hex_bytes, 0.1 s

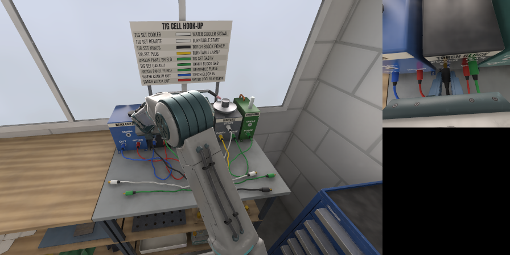R -206 533 640, -7 86 51, 99 -1 14, 17. Base. Head -11 37. Camera 654, 0 60 80, 100 0 0

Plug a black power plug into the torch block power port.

81B7FF80C800800800FF1800800800800800
